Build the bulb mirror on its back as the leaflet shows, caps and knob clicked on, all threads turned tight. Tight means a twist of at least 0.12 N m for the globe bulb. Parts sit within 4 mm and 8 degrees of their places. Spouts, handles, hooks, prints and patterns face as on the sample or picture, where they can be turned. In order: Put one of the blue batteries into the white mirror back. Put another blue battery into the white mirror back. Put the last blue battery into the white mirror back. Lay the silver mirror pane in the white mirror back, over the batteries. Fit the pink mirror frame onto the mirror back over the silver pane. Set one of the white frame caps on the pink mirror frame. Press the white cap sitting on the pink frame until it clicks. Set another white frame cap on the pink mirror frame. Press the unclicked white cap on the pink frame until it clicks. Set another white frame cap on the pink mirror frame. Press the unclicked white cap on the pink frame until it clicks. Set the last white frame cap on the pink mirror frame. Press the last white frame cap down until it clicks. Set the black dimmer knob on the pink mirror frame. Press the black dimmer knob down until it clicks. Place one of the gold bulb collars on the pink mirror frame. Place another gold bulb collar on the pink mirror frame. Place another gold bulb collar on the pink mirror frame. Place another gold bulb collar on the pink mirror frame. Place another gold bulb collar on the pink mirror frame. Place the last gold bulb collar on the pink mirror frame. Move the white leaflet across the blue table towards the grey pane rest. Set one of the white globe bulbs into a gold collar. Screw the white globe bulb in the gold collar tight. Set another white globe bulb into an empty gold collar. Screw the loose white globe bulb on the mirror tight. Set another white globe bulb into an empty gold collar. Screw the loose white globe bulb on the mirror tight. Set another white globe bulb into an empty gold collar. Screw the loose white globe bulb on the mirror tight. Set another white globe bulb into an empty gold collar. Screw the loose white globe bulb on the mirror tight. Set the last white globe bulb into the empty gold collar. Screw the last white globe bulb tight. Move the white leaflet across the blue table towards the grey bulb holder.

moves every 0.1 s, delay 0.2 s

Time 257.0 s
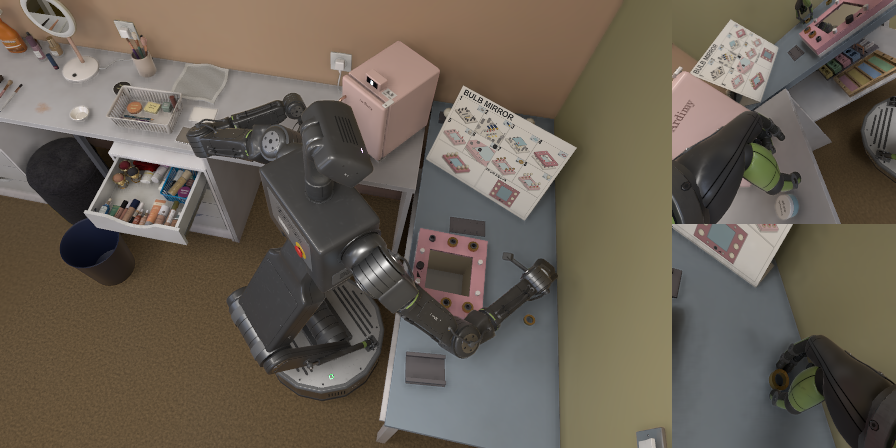C560 R660856402503600503572496569032t515522624i524567625m507570626r490540566l479539560e582804339 L494825507500600500401500510037t515488624i515418625m506456574r491459566l479461560e402784483

Rt500501500i500499500m500499500
Rt500506498i499497499m500497498r500500499l500501499
Rt501511498i499495499m500495498r500500497l501500497
Rt501513497i499494499m499494498l501500497
Rt501510498i499496499m499495498r500500497l501500497
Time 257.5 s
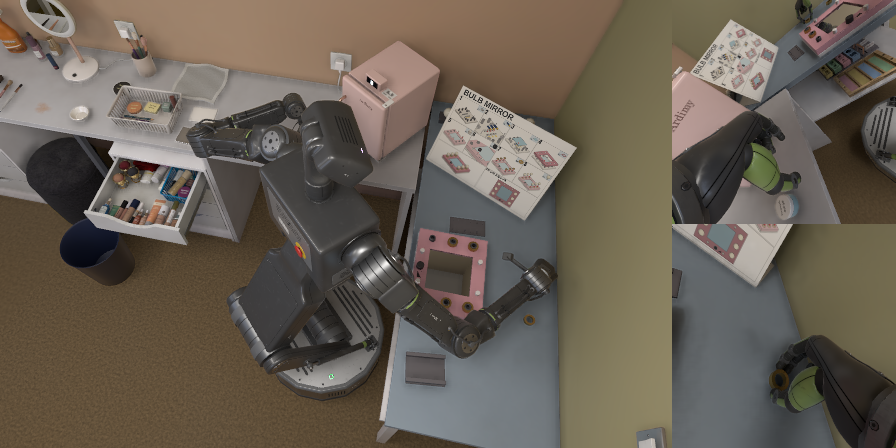C560 R660856402503600503572496569029t515523624i524566625m507568626r490540566l479539560e582804339 L494825507500600500401500510037t515488624i515418625m506456574r491459566l479461560e402784483

Rt500508499r500500497l501500497
R499497500r500500497
R499493500t500508498m500495499r500500497l500500498
R499489499t500509498i500496499m500496499r500500497l500500498
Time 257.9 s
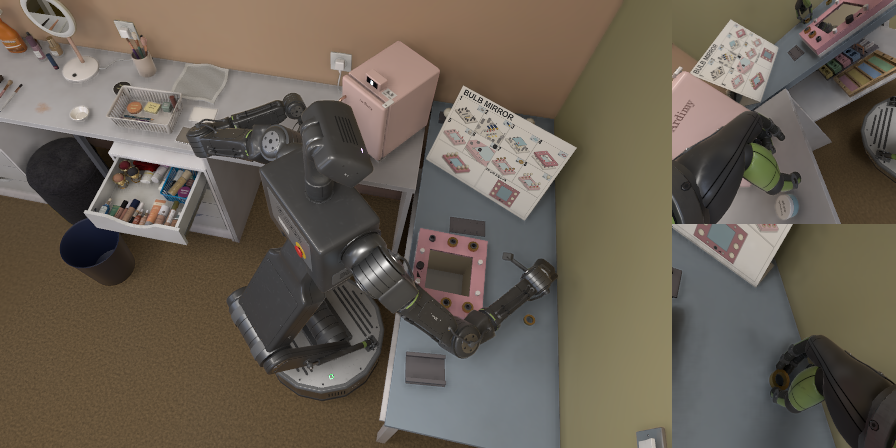C560 R660856402503600503572496569027t515525624i523566625m506567625r490540562l479539556e582804339 L494825507500600500401500510037t515488624i515418625m506456574r491459566l479461560e402784483

R496480501
R490469505r500501498l500501498
R478466510
R463474515
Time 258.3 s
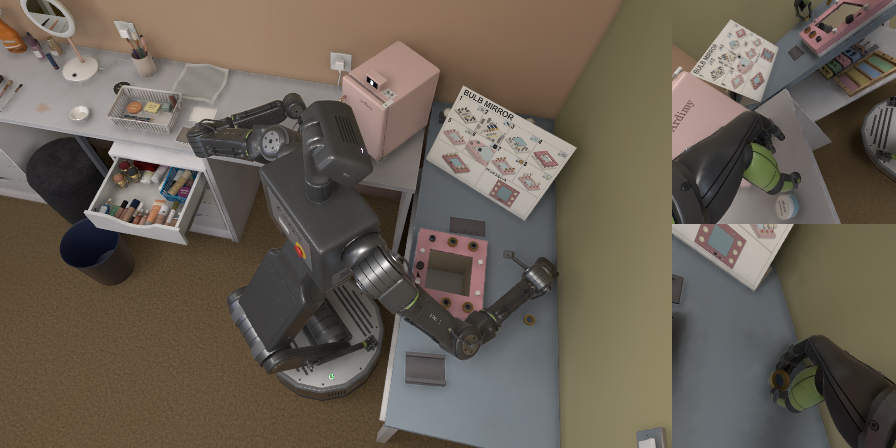C560 R660852402503600503572496569027t515524624i523566625m506567625r490540559l479539553e582803337 L494825507500600500401500510037t515488624i515418625m506456574r491459566l479461560e402784483

R453484520t501510498r499501499l500501499
R451492521t501511498i499495499m500495499
R449496523500500501500t501512497m500494498r500501499l500501499
R450497523t501513497i499494499r500501499
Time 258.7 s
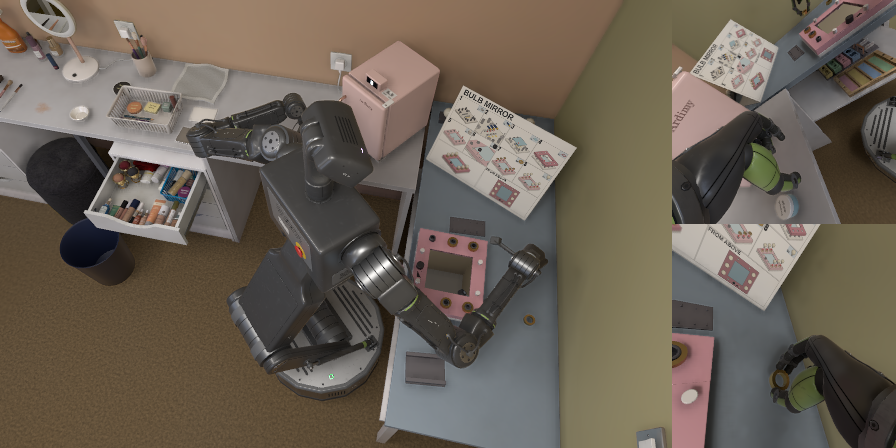C560 R645840408503600503572496569027t515524624i524566625m506567625r490541557l479540552e579803332 L494825507500600500401500510037t515488624i515418625m506456574r491459566l479461560e402783483

R449496523r500502499l500501500
R450497522
R450497522
R450497522
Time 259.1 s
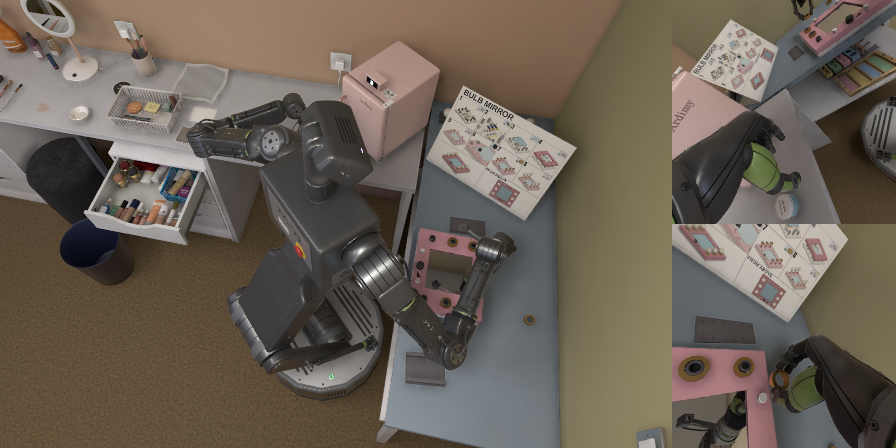C560 R623838418503600503572496569027t515525624i523566626m506567625r490542556l478541551e573809332 L494825507500600500401500510037t515488624i515418625m506456574r491459566l479461560e402783483

R450496522
R452497521
R455499520
R460502518
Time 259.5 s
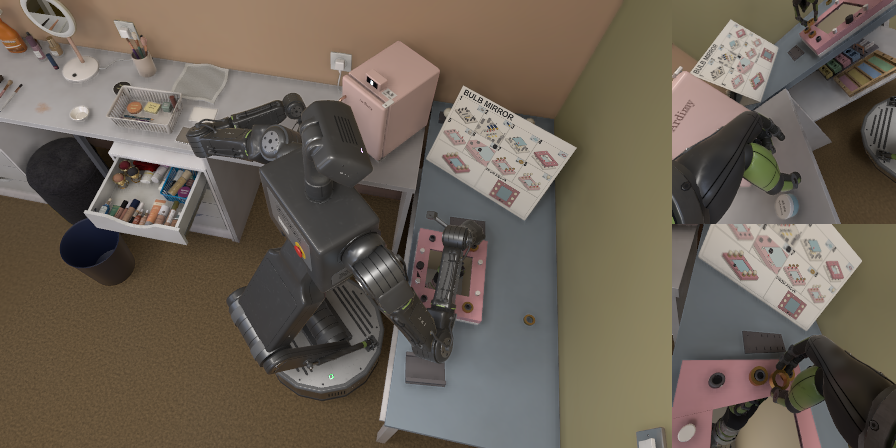C560 R600837427503600503572496569027t515525624i523566626m506567625r490543556l478542551e566816338 L494825507500600500401500510037t515488624i515418625m506456574r491459566l479461560e402783483

R472506512
R487510505t500510497i500495498
R498510500t500509498m500495498
R501506499t500508498i500496499m500496499
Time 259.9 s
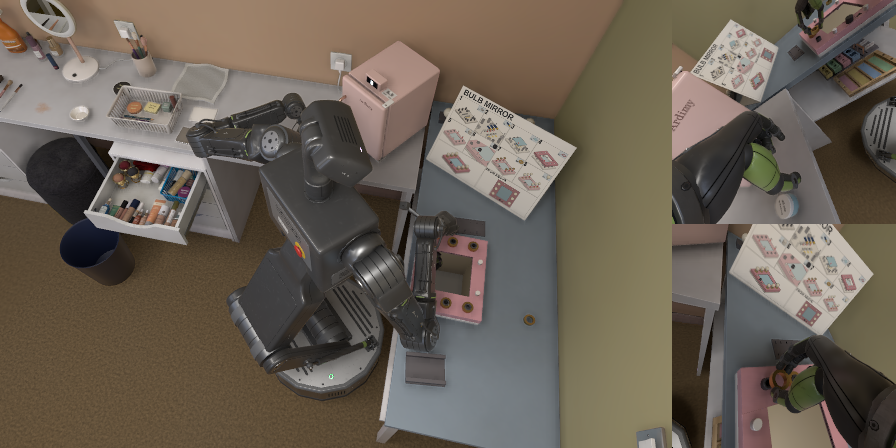C560 R583838435503600503572496569027t515525624i523566626m506567625r490543556l478542551e559821346 L494825507500600500401500510037t515488624i515418625m506456574r491459566l479461560e402783483

R501502499
hold
hold
hold
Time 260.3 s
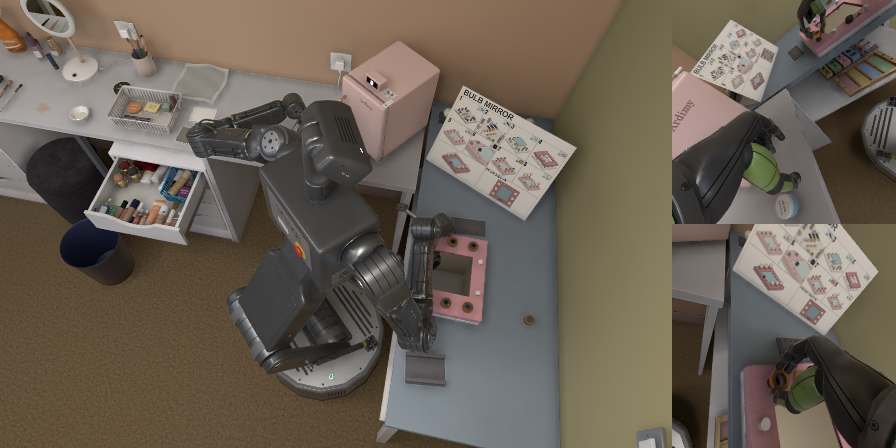C560 R583841435502600503572496569027t514524624i524565625m506567626r490543556l478542551e558822345 L494825507500600500401500511037t515488624i515418625m506456574r491459566l479461560e402783483

R501500499
hold
R501503500
R501506500
R501508500
R501508500
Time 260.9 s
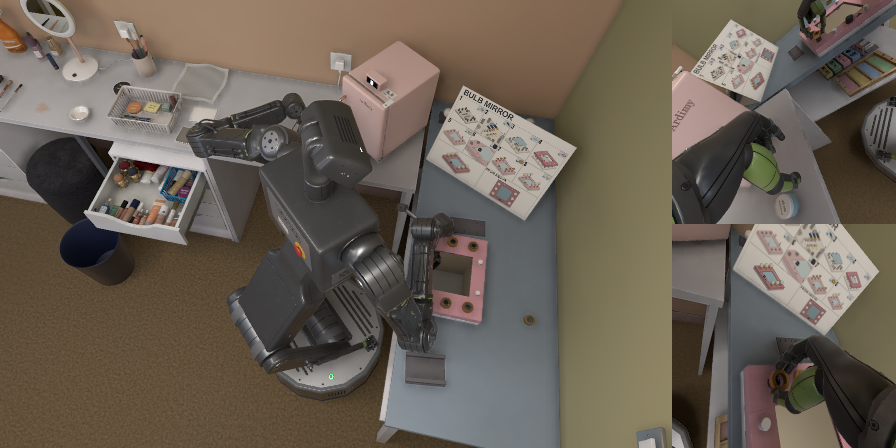C560 R583842435502600503572496569027t514524624i524565625m506567626r490543556l478542551e558822345 L494825507500600500401500510037t515488624i515418625m506456574r491459566l479461560e402784483

R501508499
R501506499
R501504499
hold
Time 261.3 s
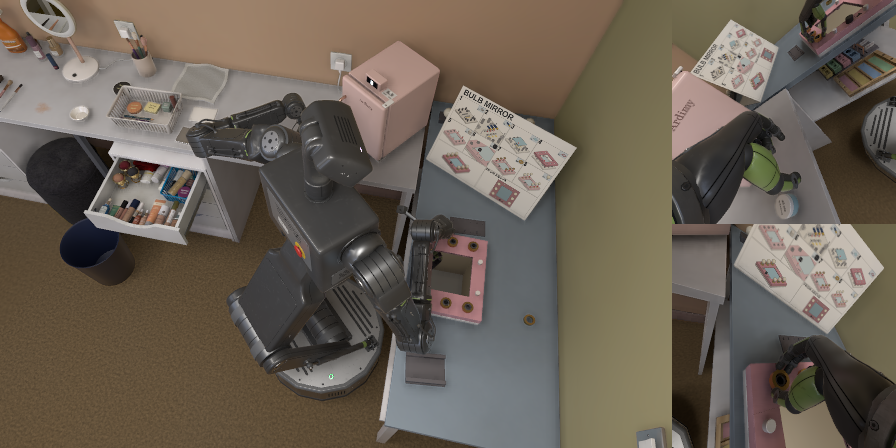C560 R583845435502600503572496569027t514524624i524565625m506567626r490543556l478542551e557822344 L494825507500600500401500510037t515488624i515418625m506456574r491459566l479461560e402784483

hold
Rt501507499i499497499
Rt500502500i500499500m500499500
Rt500499500i500501500m500501500
Rt500497500i500503500m500503500
Rt500495500i500505500m500505500
Rt501492500i500510500m500508500r500498503l501498502
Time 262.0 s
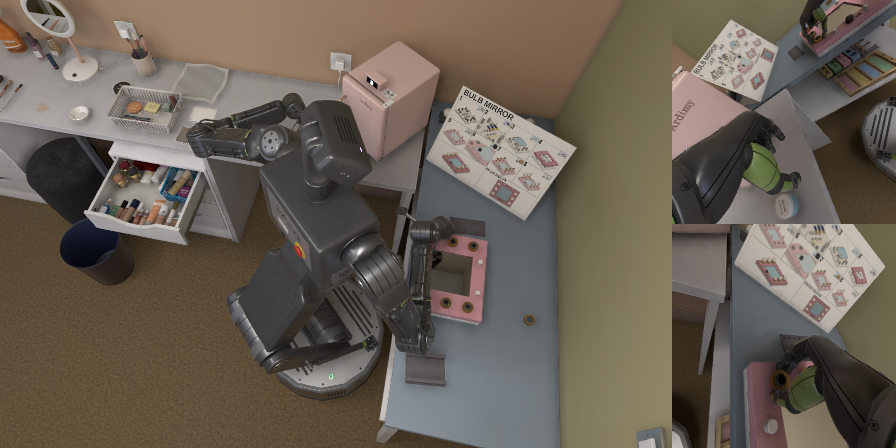C560 R583846435502600503572496569029t514523624i524566625m506568626r490543556l478542551e556822344 L494825507500600500401500510037t515488624i515418625m506456574r491459566l479461560e402784483

Rt501492500i500507500m500506500r500499503l500499503
Rt501493500r500498506l501498506
R500499500t501495500r500499504l500499504
hold
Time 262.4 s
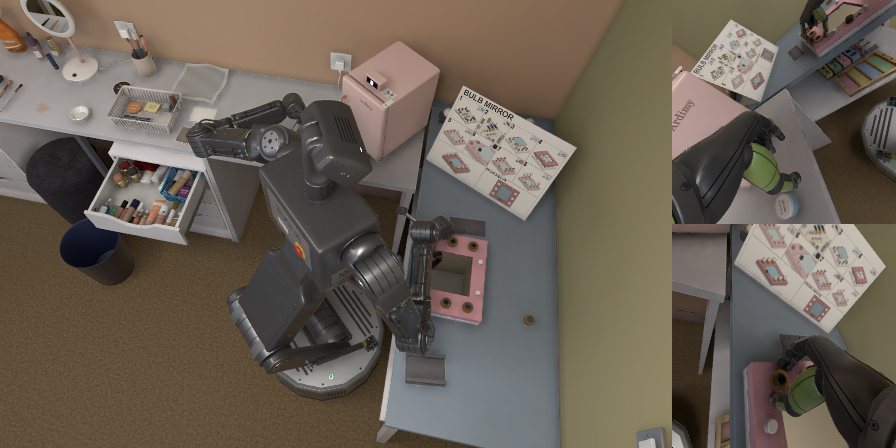C560 R583846435502600503572496569043t515517624i524575625m506575626r490542558l478540553e556822344 L494825507500600500401500510037t515488624i515418625m506456574r491459566l479461560e402784483

R501498499t500500501r500500502l500500502
R501494499t500504500r500500502
R501490499t500505500r500500502
R500483499r500500502l501500501
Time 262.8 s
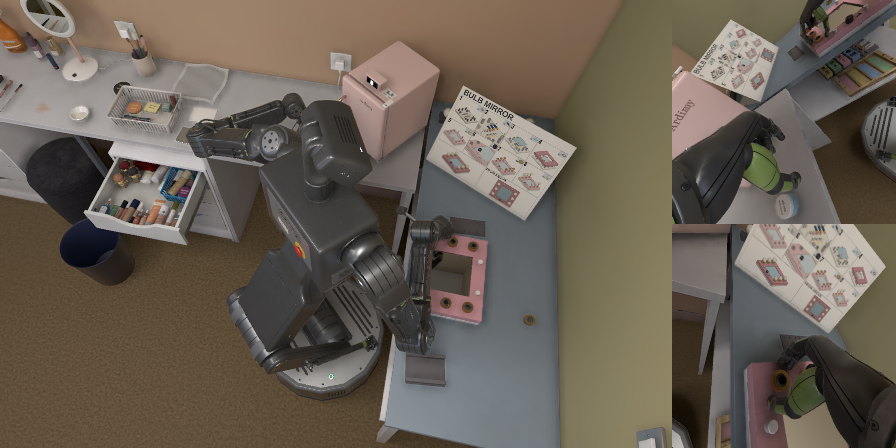C560 R583846435502600503572496569048t515513624i524575625m506576626r490541562l478539557e556822344 L494825507500600500401500510037t515488624i515418625m506456574r491459566l479461560e402784483

R500479500l501500501
R501481500
R501487500r500499501l500500501
R501493499
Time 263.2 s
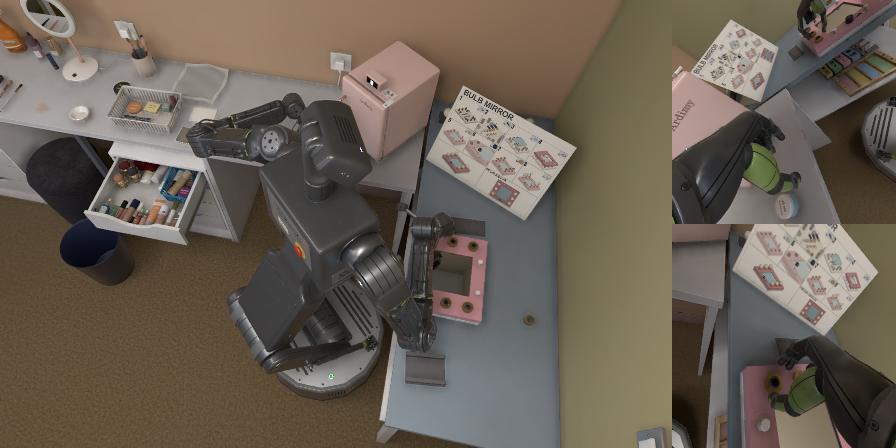C560 R583841435503600503572496569044t516517624i524575625m506576626r490541565l479539559e558822346 L494825507500600500401500510037t515488624i515418625m506456574r491459566l479461560e402784483

hold
hold
hold
hold
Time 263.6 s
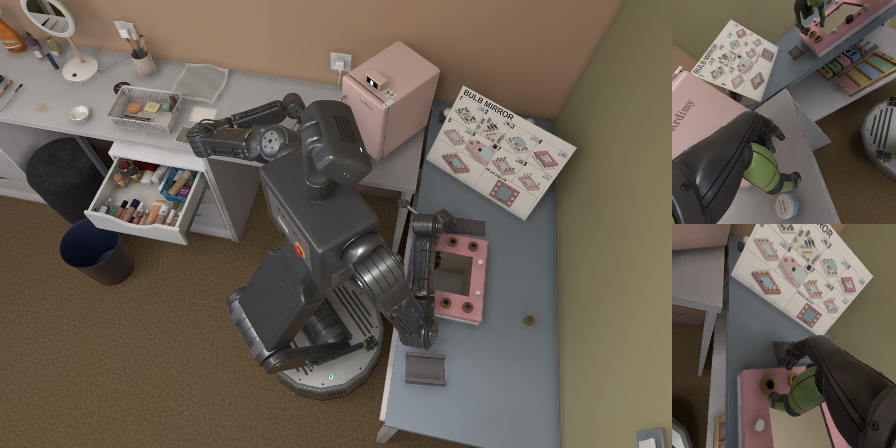C560 R583836435502600503572496569044t516517624i524575625m506576626r490540566l479539560e559822348 L494825507500600500401500510037t515488624i515418625m506456574r491459566l479461560e402784483

hold
R501500499
hold
R501500499
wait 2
Rt499499500i499502500m500499499
Rt499493501i498509501m499490495
Rt499483501i495520501m499477480
Rt500475499i495524499m500471462
Rt501478498i494520497m501480457
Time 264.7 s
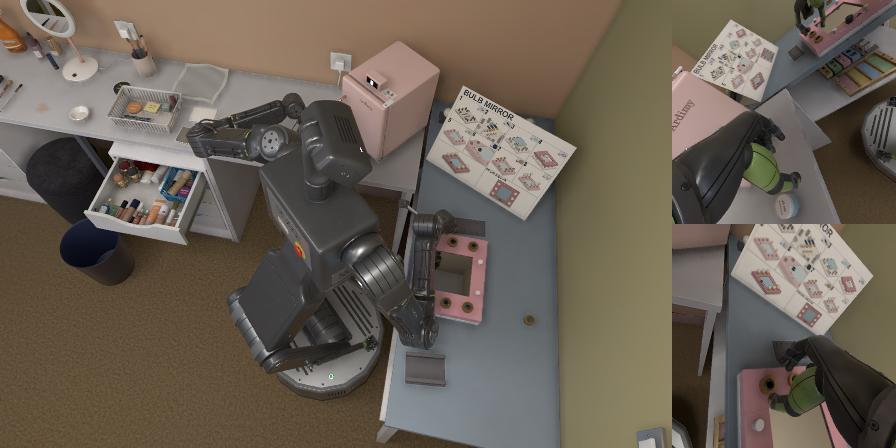C560 R583836435502600503572496569047t515513625i523582626m505569622r490540566l479539560e559822347 L494825507500600500401500510037t515488624i515418625m506456574r491459566l479461560e402784483

Rm501491475
Ri497504499
Rm500500496
hold
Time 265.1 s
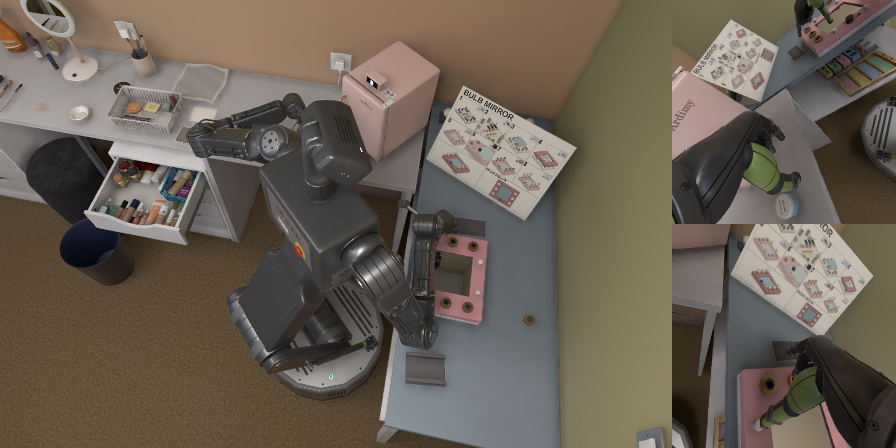C560 R583836435502600503572496569070t515489623i516605624m506544579r490540566l479539560e559822347 L494825507500600500401500510037t515488624i515418625m506456574r491459566l479461560e402784483

R501496499t500511501i500490501
R501489499i500488501m500500499
R506484494501502500500t499514500i500487500
R514483486501505501500t500512500i500489500
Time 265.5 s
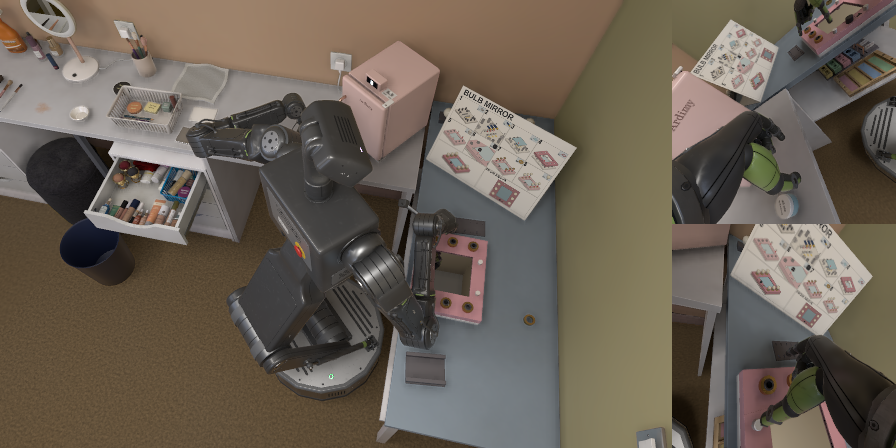C560 R583835435502600503572496569062t516494624i515598626m506544575r490540566l479539560e560822348 L494825507500600500401500510037t515488624i515418625m506456574r491459566l479461560e402784483

R524489476502506502500t500513500i500488500
R533499467503507503500t500514500i500487500
R537507462503508503500t500504500i500498500
R537510461503508502500t500508500i500494500m500500498r500501498l500500498
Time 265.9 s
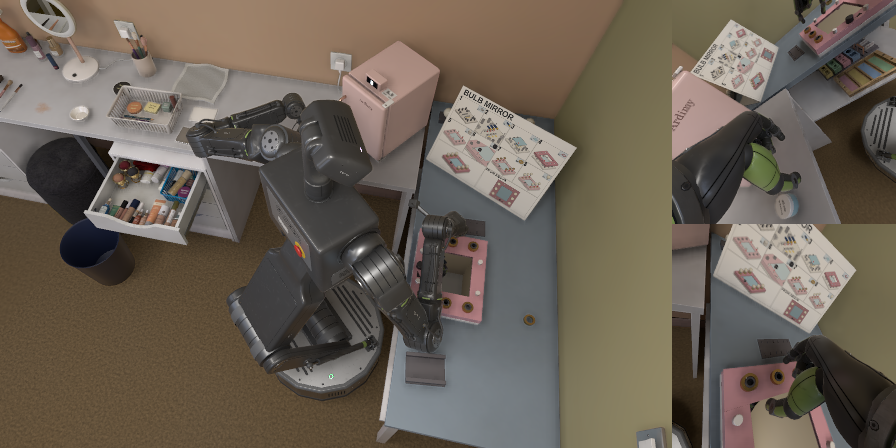C560 R591830428501600505577496564038t515510624i515582625m506544575r490540566l479539560e562820345 L494825507500600500401500510037t515488624i515418625m506456574r491459566l479461560e402783483

R537510462503508502500t500502500i500497500m500500499r500501500l501500500
R537510462503508502500t500503500r500500501
R538510461503508502500t500502500i500496500m500500501r500500501l500500501
R538510462504508501500t500507499i500492499m500500499r500500498l500500499
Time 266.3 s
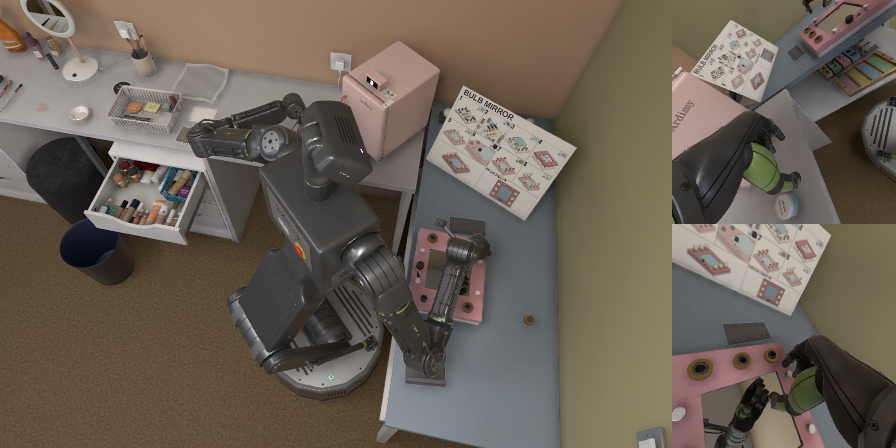C560 R607834412497599510584497554027t515517624i515576625m506544573r490541565l479539559e561815329 L494825506500600500401500510037t515488624i515418625m506456574r491459566l479461560e402784483

R538511462504508501500t500501500i499500500m500500501r499500500l500499500
R537511462503508502500i500503500r500500501
R537510462503508501500r500500501l500500501
R537510462503508501500
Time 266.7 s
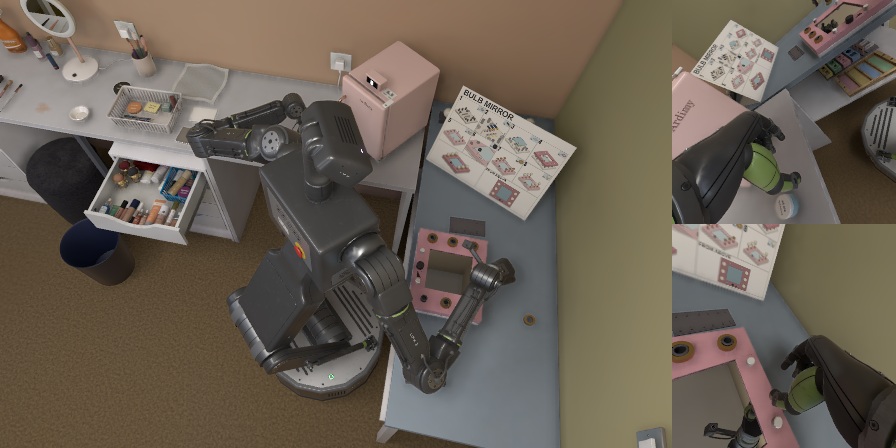C560 R624839396496599516590497543022t515521624i515572625m506543574r490540565l479539559e559809318 L494825506500600500401500510037t515488624i515418625m506456574r491459566l479461560e402784483

R536510462503508501500t500499500
R536510463504508501500
R533510466503508501500
R530509469503507500500
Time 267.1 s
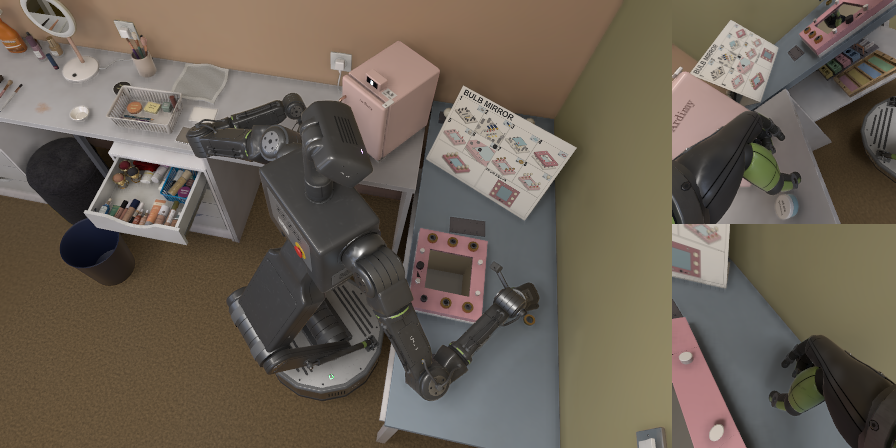C560 R640843380496598521595497532026t515519624i515575625m506544574r490540566l479539560e560805313 L494825506500600500401500510037t515488624i515418625m506456574r491459566l479461560e402784483

R522509478502505500500
R511510489501503500500
R503509497
hold
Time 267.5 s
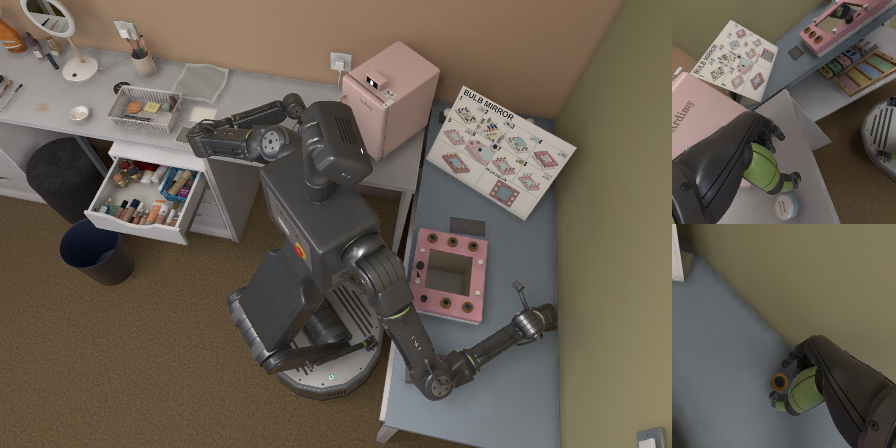C560 R652847369497597526597497524026t515519624i515575625m506544574r490540566l479539560e563803313 L494825506500600500401500510037t515488624i515418625m506456574r491459566l479461560e402784483

hold
R500500501
hold
hold
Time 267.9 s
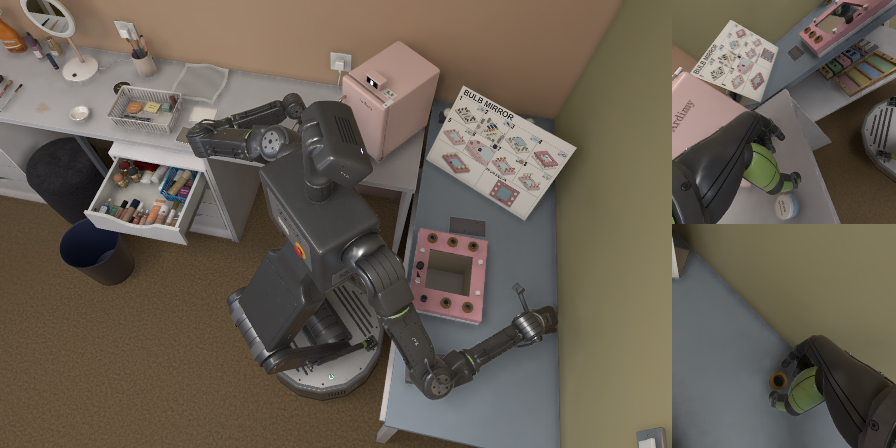C560 R652849368497597526597497523026t515519624i515575625m506544574r490540566l479539560e563804314 L494825506500600500401500510037t515488624i515418625m506456574r491459566l479461560e402784483

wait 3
R499499501
hold
hold
R500499500
hold
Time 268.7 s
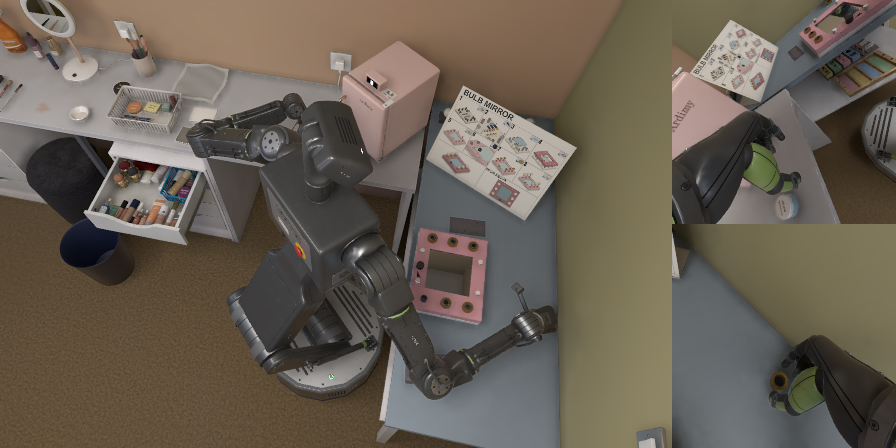C560 R652849369497597526597497523026t515519624i515575625m506544574r490540566l479539560e562804314 L494825506500600500401500510037t515488624i515418625m506456574r491459566l479461560e402784483

hold
R503502499
R506506499
R506510499
R504512499
R502511499
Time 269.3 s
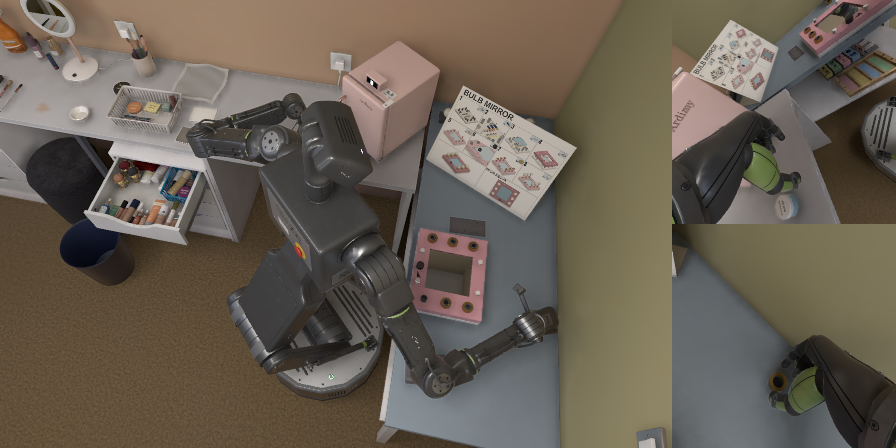C560 R653851368497597526597497523026t515519624i515575625m506544574r490540566l479539560e563804315 L494825506500600500401500510037t515488624i515418625m506456574r491459566l479461560e402783483

R500508500
R500504500
hold
hold
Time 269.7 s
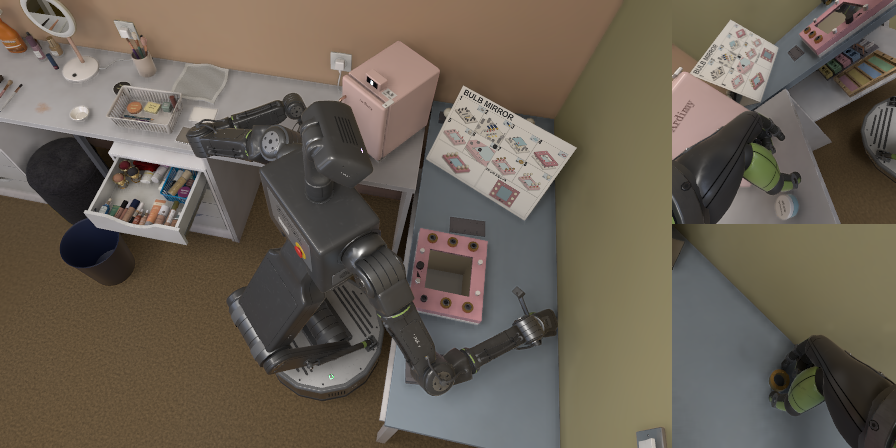C560 R654856368497597526597497523026t515519624i515575625m506544574r490540566l479539560e564806317 L494825506500600500401500510037t515488624i515418625m506456574r491459566l479461560e402784483

Rt500505500i500495500
Ri500490500
Rt500505500i500495500
Rt500504500i500495500
Rt500501500i500499500
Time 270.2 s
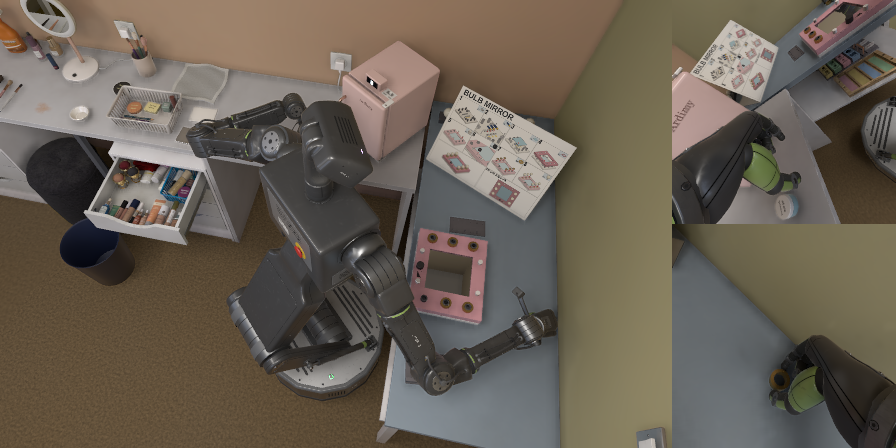C560 R654856368497597526597497523021t515522624i515571625m506544574r490540566l479539560e564806317 L494825506500600500401500510037t515488624i515418625m506456574r491459566l479461560e402784483

Rt500505499i501493499m500500499r500500499l500500499
Rt500510498i501489497m500500497r500500497l501500497
Rt500512497i501487496
Rm500500497r500500497l501501497
R500499501t501513497i502488497m500500497r500500497l501500497
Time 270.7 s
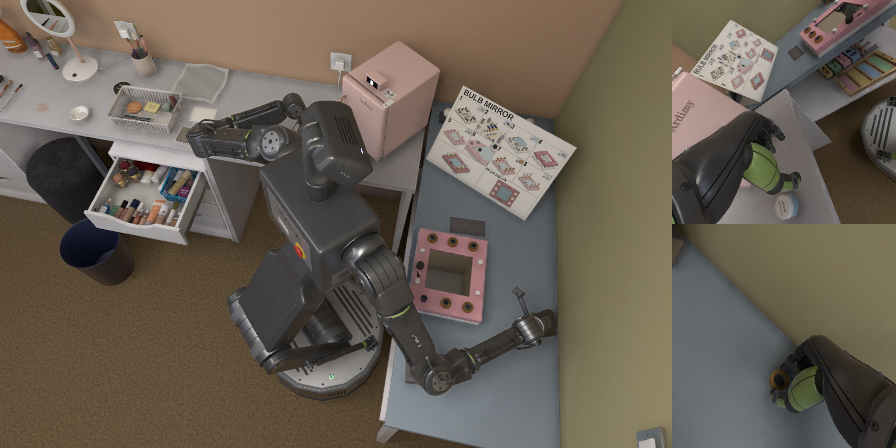C560 R654856368497597526597497523017t515523624i516567625m506544572r490540564l479539558e564806317 L494825506500600500401500510037t515488624i515418625m506456574r491459566l479461560e402784483

R500496501i502488497m500500497r500500497l500500498
R499491500m500500497r500500497l500500498
R498486500500499500500t500509498i500492498m500500497r500500497l500500498
R495477501500494500500t500506499i500495499m500500497l500501498
